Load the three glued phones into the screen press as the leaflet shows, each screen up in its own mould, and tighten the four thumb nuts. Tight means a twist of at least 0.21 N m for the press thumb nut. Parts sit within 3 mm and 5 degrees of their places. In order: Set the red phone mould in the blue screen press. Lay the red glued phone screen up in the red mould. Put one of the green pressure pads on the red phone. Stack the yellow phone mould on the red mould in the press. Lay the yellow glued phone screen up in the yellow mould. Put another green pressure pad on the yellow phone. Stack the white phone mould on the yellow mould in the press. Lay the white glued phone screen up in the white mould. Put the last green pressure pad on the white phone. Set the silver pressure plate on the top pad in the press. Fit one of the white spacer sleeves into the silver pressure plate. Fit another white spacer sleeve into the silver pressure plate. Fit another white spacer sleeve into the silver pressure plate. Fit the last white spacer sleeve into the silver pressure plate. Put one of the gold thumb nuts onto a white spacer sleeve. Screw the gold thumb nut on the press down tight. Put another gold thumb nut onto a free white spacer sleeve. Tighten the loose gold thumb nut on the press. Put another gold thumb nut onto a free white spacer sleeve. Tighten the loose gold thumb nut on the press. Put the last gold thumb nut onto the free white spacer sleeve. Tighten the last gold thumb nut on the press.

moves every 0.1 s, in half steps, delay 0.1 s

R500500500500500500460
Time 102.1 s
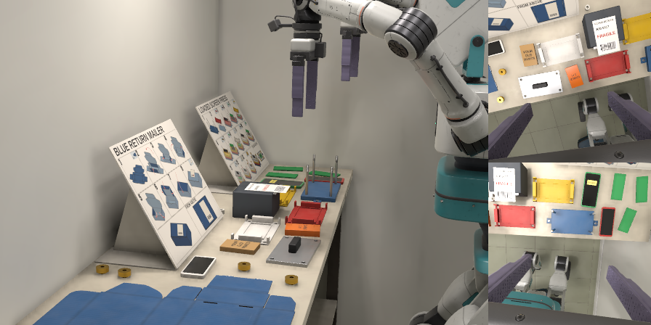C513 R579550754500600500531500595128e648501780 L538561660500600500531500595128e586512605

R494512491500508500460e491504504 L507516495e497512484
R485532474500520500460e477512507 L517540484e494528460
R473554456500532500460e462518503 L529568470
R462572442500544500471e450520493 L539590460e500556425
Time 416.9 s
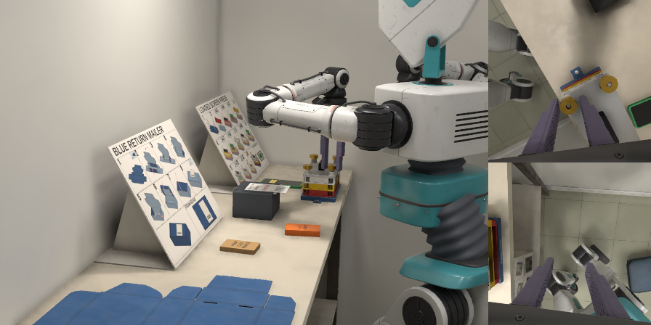C513 R622605752500600500595500470054e686552789 L567616740500600500416500555035e514563689

hold
hold
L500500500500452500500e499492498
L500500500500406500500
L500500500500388500500
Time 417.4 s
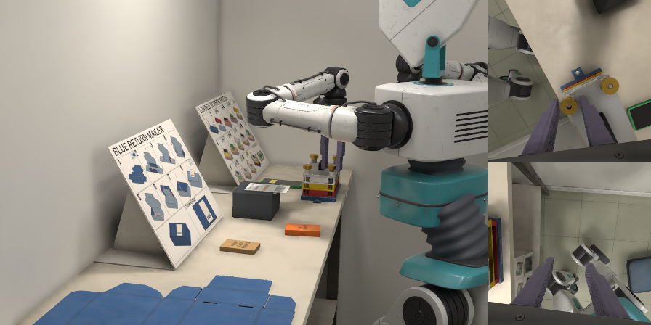C513 R622605752500600500595500470054e686552789 L567616740500600500410500543035e514563689

L500500500500386500500e498486496
L500500500500386500500
L500500500500386500500
L500500500500386500500
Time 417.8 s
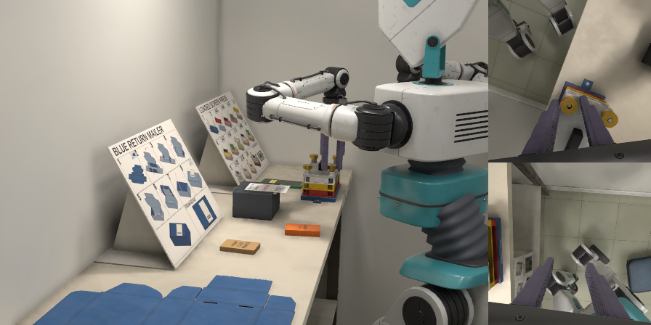C513 R622606752500600500595500470054e686552789 L567616740500600500408500461035e514560688

L500500500500386500500
L500500500500388500500e498488496
L500500500500388500500
L500498500500386500500
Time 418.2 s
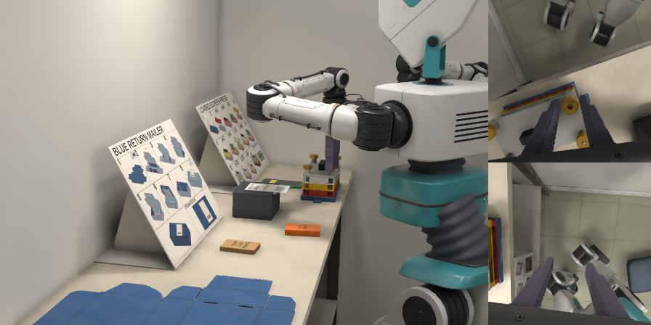C513 R622605752500600500595500470054e686552789 L567616740500600500468500405035e514559688

L502500499500386500500
L500500500500386500500e501482497
L500500500500386500500
L500500500500386500500
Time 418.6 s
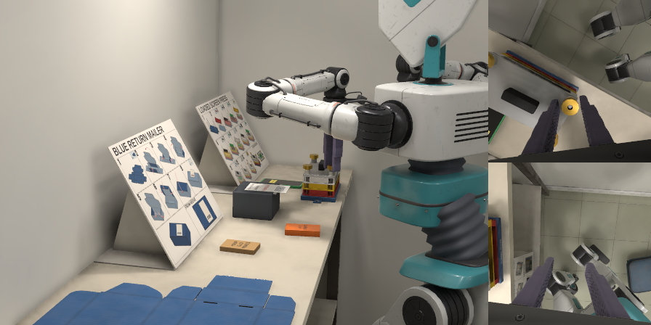C513 R622606752500600500595500470054e686552789 L567616740500600500551500414035e514557688

L500500500500388500500
L500500500500388500500
L500500500500386500500e500482496
L500500500500386500500
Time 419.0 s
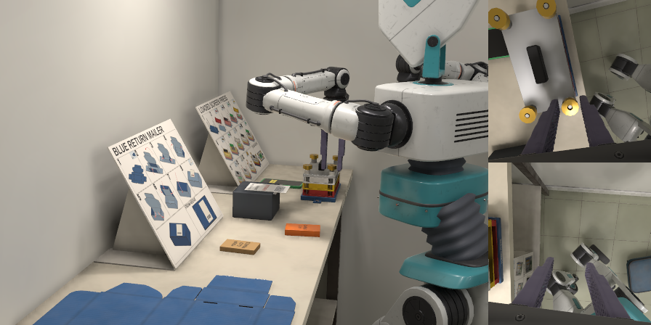C513 R622605752500600500595500470054e686552789 L567616740500600500598501481035e514555687

L500500500500386500500
L499500498499386498500
L500500500502386499500e499484494
L500500500502386499500
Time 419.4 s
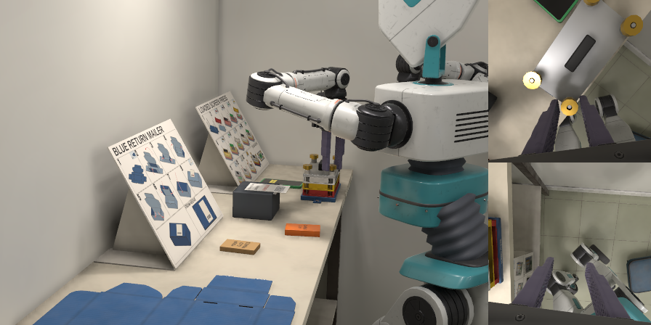C513 R622606752500600500595500470054e686552789 L567616740500600500579500562035e515551687

L500500500500388500500
L500500500499388498500e503482497
L500500500500394500481
L500500500500432500500
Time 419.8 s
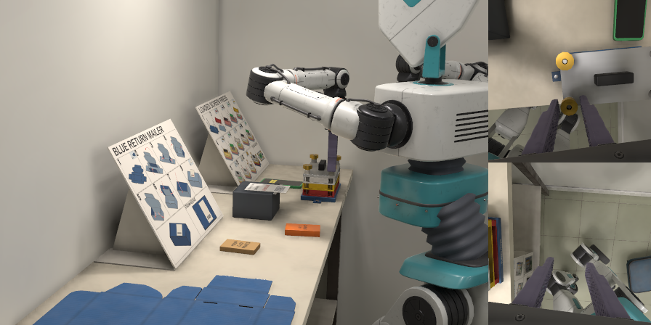C513 R622605752500600500595500470054e686552789 L567616740500600500506500600035e515548686

hold
hold
hold
hold
L499500503502546499500
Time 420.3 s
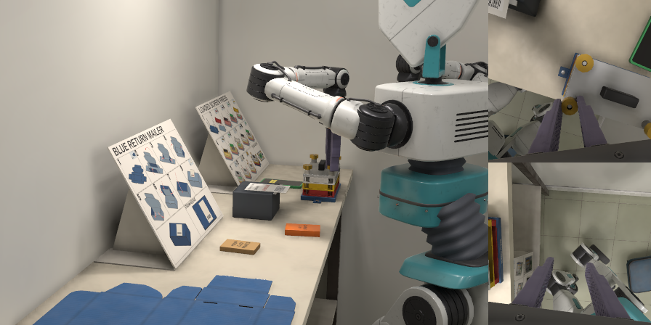C513 R622605752500600500595500470054e686552789 L567616740500600500476500597025e515546686

L499500503502594499500
L499500503500612500500
L499500503500614500500e499510503
L499500503502616499500
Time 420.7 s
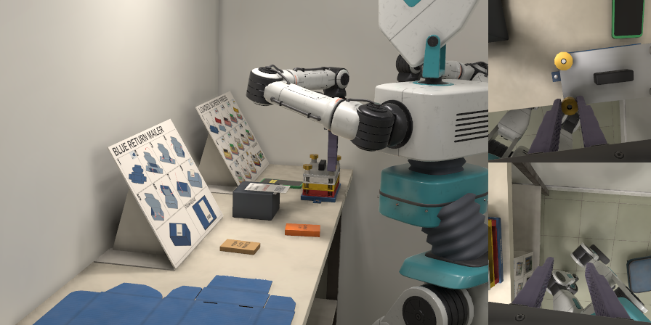C513 R622605752500600500595500470054e686552789 L567616740500600500520500598025e515549686

L499500503500616500500
L499500503500614500500
L499500503502614499500
L499500503500614500500e498510501
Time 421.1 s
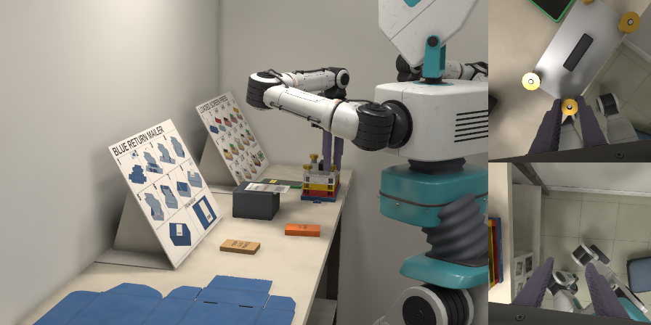C513 R622605752500600500595500470054e686552789 L567616740500600500587500549025e514552687

L499500503500616500500
L499500503500616500500
L499500503500614500500
L499500503500614500500e497508499
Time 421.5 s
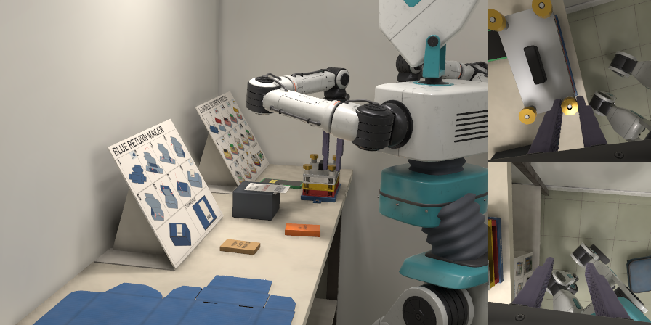C513 R622605752500600500595500470054e686552789 L567616740500600500591500457025e514555687

L499500503500614500500
L499500503500616500500
L499500503500616500500
L499500503500614500500e502510504
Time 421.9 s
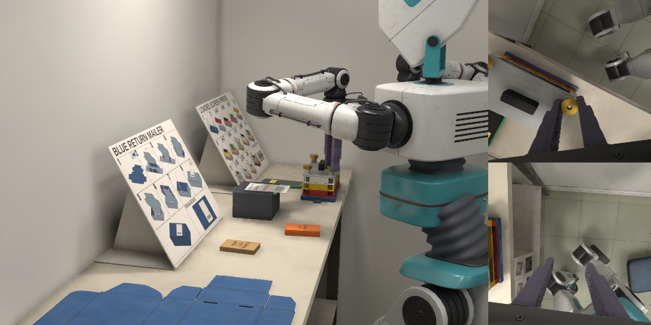C513 R622605752500600500595500470054e686552789 L567616740500600500528500404025e514558688

L499500503500614500500
L499500503500616500500
L499500503500616500500e501506502
L499500503500614500500
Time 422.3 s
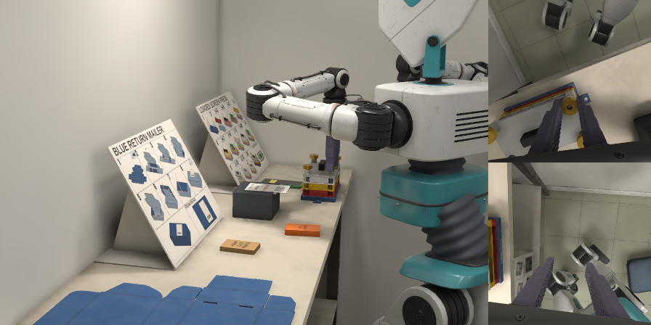C513 R622605752500600500595500470054e686552789 L567616740500600500446500416025e514560688

L499500503500614500500
L499500503500614500500
L499500503500616500500e500500500
L499500503500616500500
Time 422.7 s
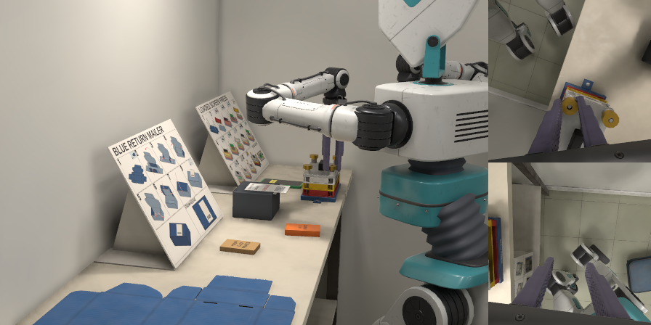C513 R622605752500600500595500470054e686552789 L567616740500600500404500474025e514562688

L499500503500606500510
L499500503500568500500
hold
L500500500
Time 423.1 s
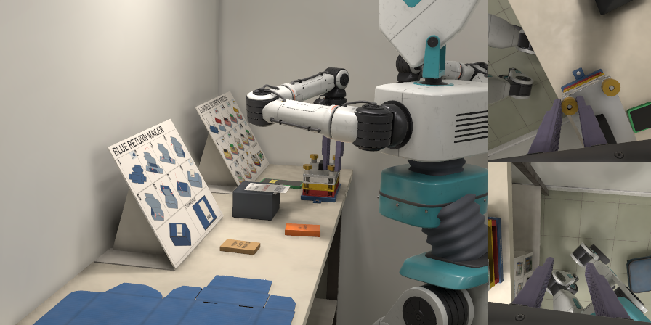C513 R622605752500600500595500470054e686552789 L567616740500600500415500552031e514563689

hold
hold
hold
L500500500500454500500
L500500500500406500500
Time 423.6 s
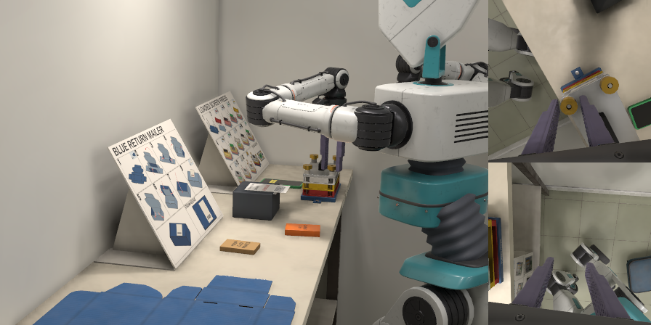C513 R622605752500600500595500470054e686552789 L567616740500600500414500550035e514563689

L500500500500388500500e499490498
L500500500500386500500
L500500500500386500500
L500500500500386500500
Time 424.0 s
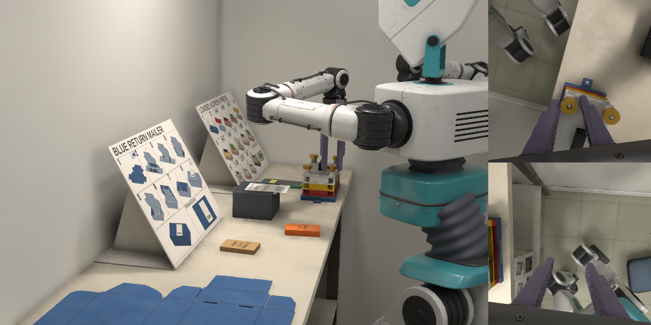C513 R622605752500600500595500470054e686551789 L567616740500600500402500480035e514562688

L500498500500386500500e498488496
L500498500500386500500
L500500500500386500500
L500502500500386500500e503488501
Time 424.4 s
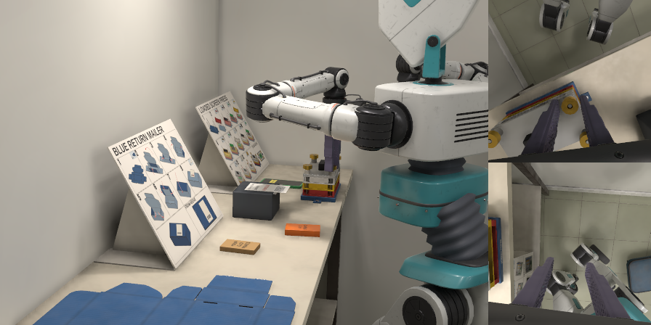C513 R622606752500600500595500470054e686552789 L567616740500600500451500413035e514560688

L500500500500386500500
L500498500500386500500
L500500500500386500500
L500500500500386500500e502486499
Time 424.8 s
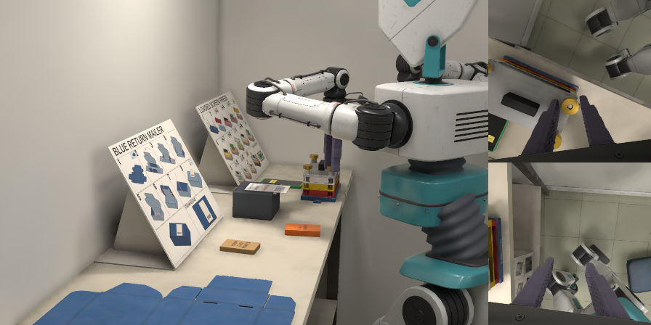C513 R622605752500600500595500470054e686552789 L567616740500600501543501410035e514558688

L500500500500388500500
L500500500500388500500
L500500500499386498500e501486497
L500500500499386498500
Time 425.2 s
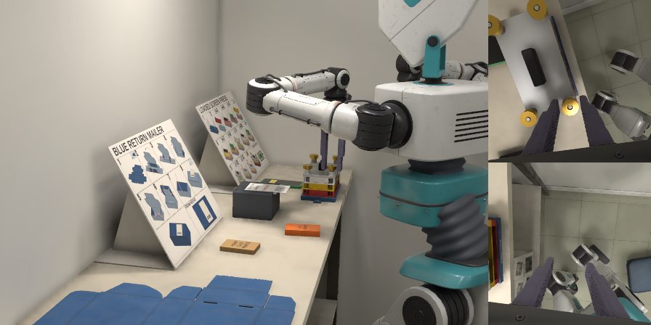C513 R622606752500600500595500470054e686552789 L567616740500600500596501472035e514555687

L500500500500386500500
L500500500500386500500
L500500500500386500500e500482496
L500500500500386500500
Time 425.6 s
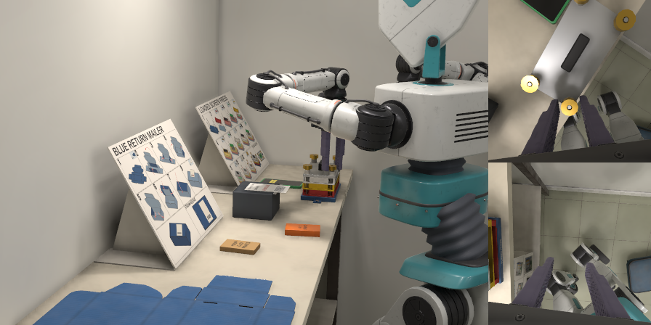C513 R622605752500600500595500470054e686552789 L567616740500600500584500554035e514553687

L500500500502386499500
L500500500502386499500
L500500500500386500500e503480497
L500500500499394498481
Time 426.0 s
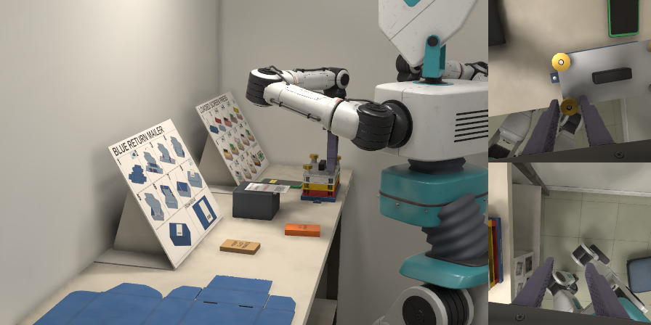C513 R622605752500600500595500470054e686552789 L567616740500600501514500599035e515549686

L500500500500434500500
L500500500500476500500
hold
hold
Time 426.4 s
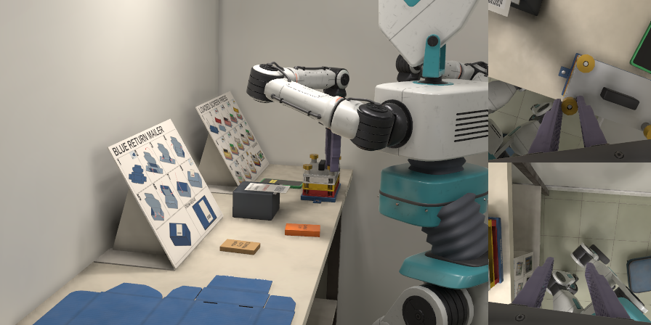C513 R622605752500600500595500470054e686551789 L567616740500600500474500596025e515547686

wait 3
L501500502500550500500
L501500502500600500500
L501500502500620500500e496514500
L499500503500620500500
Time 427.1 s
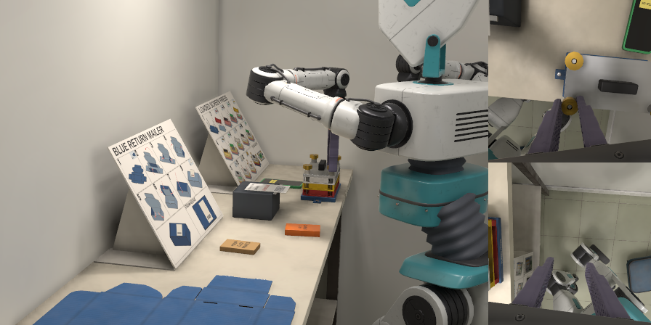C513 R622605752500600500595500470054e686551789 L567616740500600500509500600025e515549686

L499500503500620500500
L501500502500620500500
L501500502500622500500e498510501
L501500502500622500500
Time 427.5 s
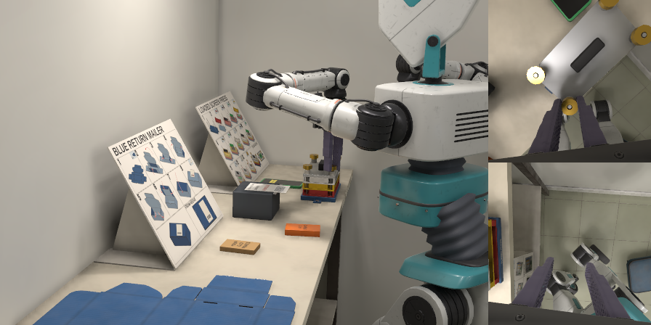C513 R622605752500600500595500470054e686552789 L567616740500600500583500555025e514552687

L499500503500620500500
L499500503500620500500
L499500503500622500500e498512501
L499500503500622500500
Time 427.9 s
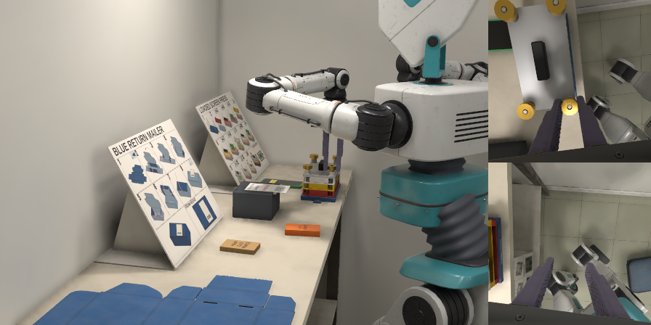C513 R622605752500600500595500470054e686552789 L567616740500600500595500469025e514555687

L499500503500620500500
L499500503500620500500
L499500503500620500500e502508504
L499500503500620500500
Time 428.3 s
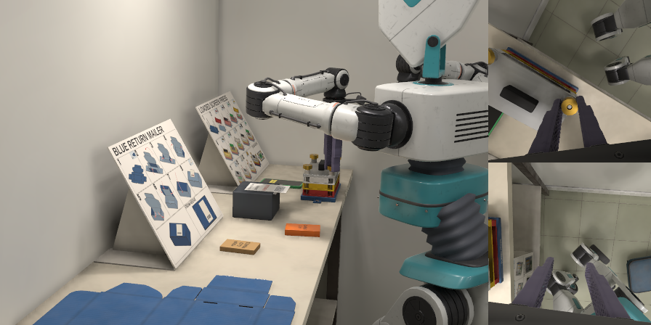C513 R622605752500600500595500470054e686552789 L567616740500600500535500406025e514558688

L499500503500620500500
L499500503501622502500e501504502
L499500503501622502500
L499500503500620500500
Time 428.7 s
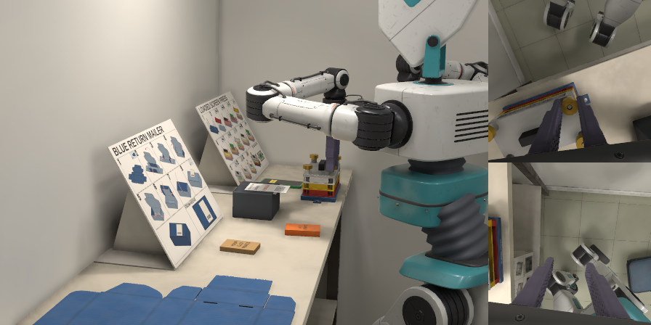C513 R622605752500600500595500470054e686552789 L567616740500600500448500414025e514560688

L499500503500620500500
L499500503501620502500
L499500503501620502500e501504502
L499500503500614500510
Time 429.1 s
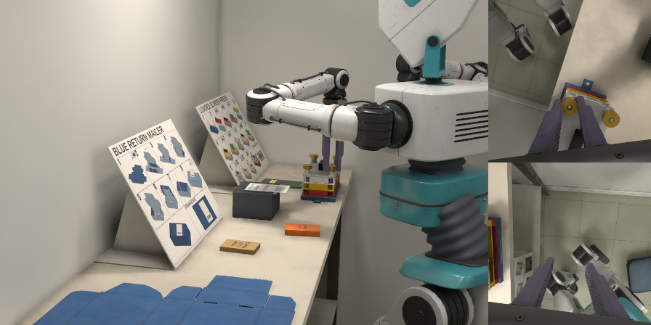C513 R622605752500600500595500470054e686552789 L567616740500600500401500487025e514562688

L499500503500572500500
hold
L499500503502504499500
hold
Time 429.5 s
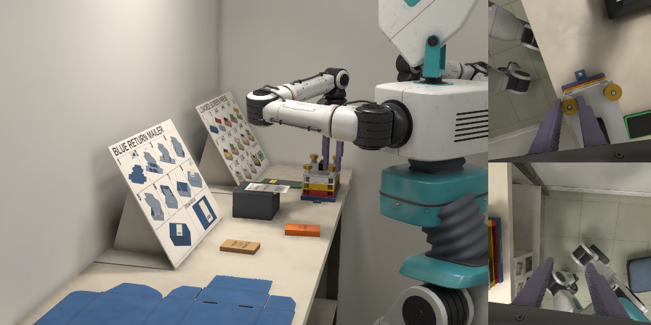C513 R622605752500600500595500470054e686551789 L567616740500600500408500540028e514563689

hold
hold
hold
L500500500498454501500
L500500500498406501500e499486498
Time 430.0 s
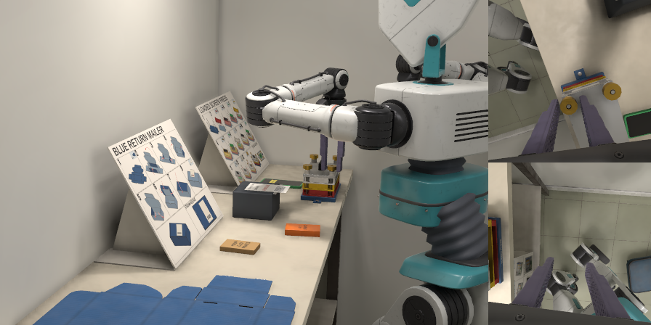C513 R622606752500600500595500470054e686552789 L567616740500600500408500540035e514563688

L502500499500390500500
L499500498500388500500
L500498500500388500500
L500500500500388500500
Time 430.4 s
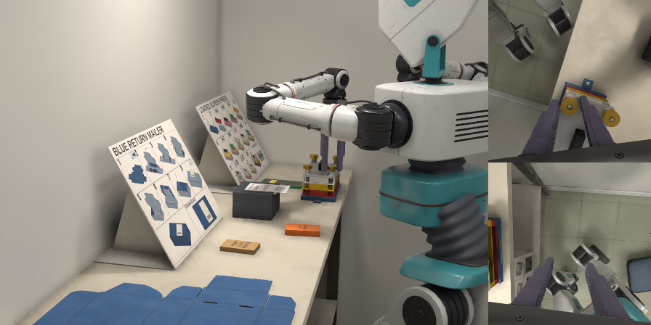C513 R622606752500600500595500470054e686552789 L567616740500600500403500476035e514561688

L500500500500388500500
L500500500500386500500e498488496
L500500500500386500500
L500500500500388500500
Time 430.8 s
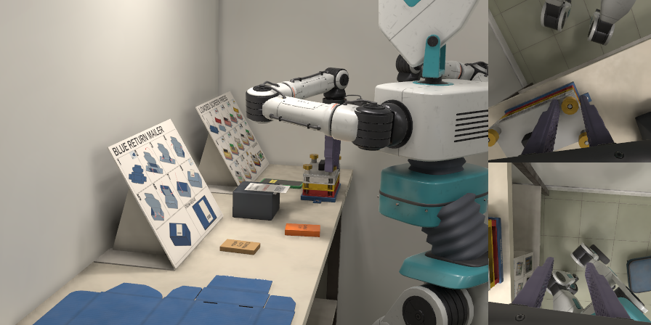C513 R622606752500600500595500470054e686552789 L567616740500600500463500407035e514560688

L500500500500388500500
L500500500500388500500e502486499
L500500500500388500500
L500500500500388500500
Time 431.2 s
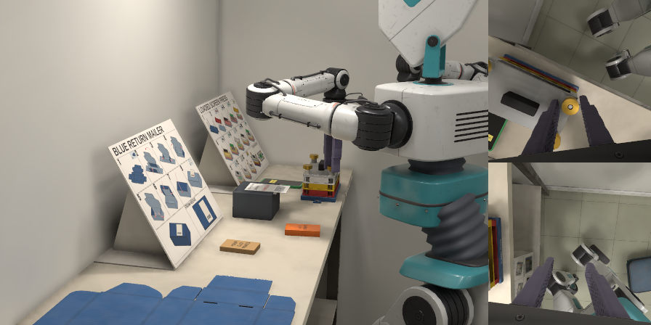C513 R622606752500600500595500470054e686552789 L567616740500600501535501406035e514558688

L500500500499388498500e502486499
L500500500499388498500
L500500500500388500500
L500500500500388500500
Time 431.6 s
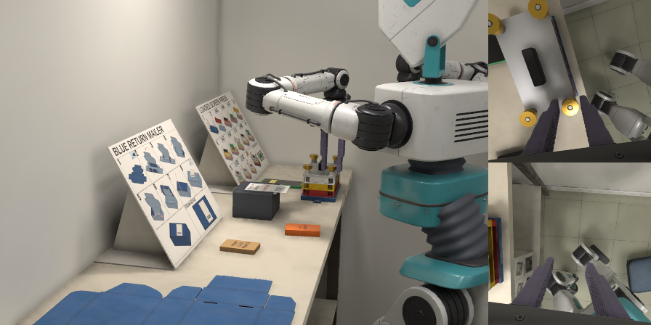C513 R622605752500600500595500470054e686552789 L567616740500600500596500473035e514555687

L500500500500388500500e501484497
L500500500500386500500
L500500500500386500500
L500500500502388499500
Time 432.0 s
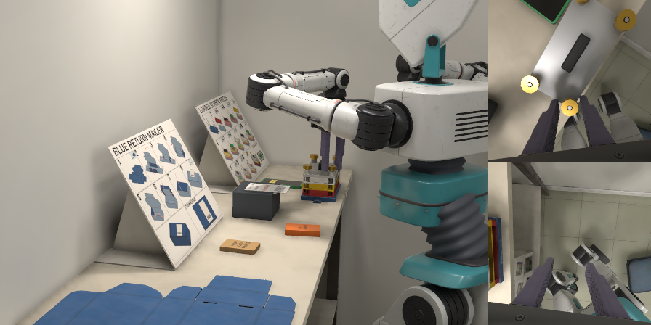C513 R622605752500600500595500470054e686551789 L567616740499600500584500555035e514552687

L500500500502388499500e502482495
L500500500499388498500
L500498500499388498500
L500498500500396500481
